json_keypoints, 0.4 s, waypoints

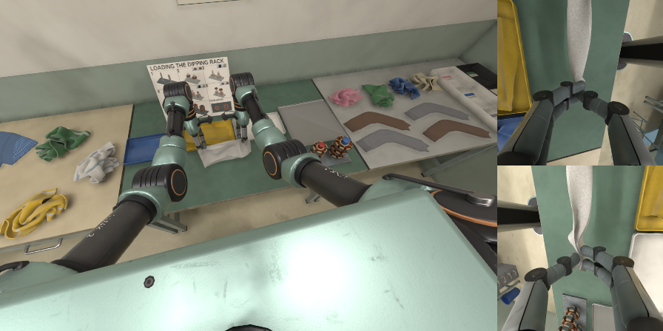R 573 -97 176, -26 7 -96, 97 1 -26, 0, tips 0 -8 143, 12 8 145, -12 10 146. L 573 86 176, -26 -7 -96, -97 2 26, 0, tips 0 0 142, 12 0 144, -12 -7 148. Base. Camera 120 -15 768, 47 -11 -88, -23 -97 0
{"right": {"points": [604.6, -105.2, 291.1, 563.6, -97.2, 178.2, 582.9, -96.9, 173.0], "thumb": [0.0, -8.0, 143.3], "index": [11.5, 7.8, 145.1], "middle": [-11.5, 9.7, 145.7]}, "left": {"points": [604.0, 93.6, 291.2, 562.9, 85.8, 178.3, 582.2, 85.4, 173.1], "thumb": [0.0, 0.2, 142.4], "index": [11.5, 0.5, 143.5], "middle": [-11.5, -7.2, 147.6]}, "base": [0.0, 0.0, 0.000]}

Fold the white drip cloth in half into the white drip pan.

{"right": {"points": [603.9, -104.9, 291.5, 562.8, -96.9, 178.6, 582.1, -96.6, 173.4], "thumb": [0.0, -0.5, 140.0], "index": [11.5, 1.9, 142.4], "middle": [-11.5, 2.6, 142.8]}, "left": {"points": [603.3, 93.8, 291.5, 562.3, 86.1, 178.6, 581.6, 85.7, 173.4], "thumb": [0.0, -6.1, 139.1], "index": [11.5, 3.2, 142.5], "middle": [-11.5, 4.5, 142.3]}, "base": [61.0, -101.2, 0.001]}
